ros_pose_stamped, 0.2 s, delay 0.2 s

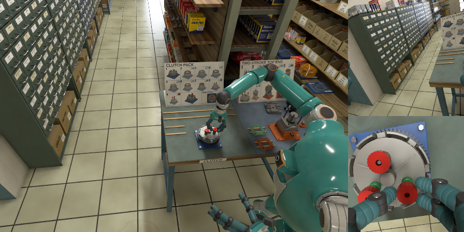R 489 -190 109, 1 -1 -100, -93 -37 -1, 21, tips 0 -19 146, 12 19 147, -12 19 147. L 360 334 337, 81 -58 -7, -56 -75 -36, 126, tips 0 75 145, 12 -74 147, -12 -74 147. Base. Camera 445 679 1011, 23 -68 -70, -93 -36 4
right_pose: {position: {x: 0.4887, y: -0.1904, z: 0.1095}, orientation: {x: -0.827, y: 0.562, z: -0.006, w: 0.000}}
right_gripper: {position: 0.0212}
right_thumb: {thumb_x: 0.0000, thumb_y: -0.0192, thumb_z: 0.1458}
right_index: {index_x: 0.0115, index_y: 0.0190, index_z: 0.1471}
right_middle: {middle_x: -0.0115, middle_y: 0.0191, middle_z: 0.1470}
left_pose: {position: {x: 0.3603, y: 0.3345, z: 0.3373}, orientation: {x: 0.645, y: -0.345, z: 0.676, w: 0.086}}
left_gripper: {position: 0.1261}
left_thumb: {thumb_x: 0.0000, thumb_y: 0.0751, thumb_z: 0.1454}
left_index: {index_x: 0.0115, index_y: -0.0741, index_z: 0.1465}
left_middle: {middle_x: -0.0115, middle_y: -0.0741, middle_z: 0.1465}
base: {forward: 0.0000, left: 0.0000, turn_left: 0.000}

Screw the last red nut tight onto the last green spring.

right_pose: {position: {x: 0.4879, y: -0.1893, z: 0.1095}, orientation: {x: -0.899, y: 0.438, z: -0.006, w: 0.001}}
right_gripper: {position: 0.0156}
right_thumb: {thumb_x: 0.0000, thumb_y: -0.0174, thumb_z: 0.1458}
right_index: {index_x: 0.0115, index_y: 0.0157, index_z: 0.1471}
right_middle: {middle_x: -0.0115, middle_y: 0.0157, middle_z: 0.1470}
left_pose: {position: {x: 0.3604, y: 0.3345, z: 0.3374}, orientation: {x: 0.645, y: -0.345, z: 0.676, w: 0.086}}
base: {forward: 0.0001, left: 0.0001, turn_left: 0.000}
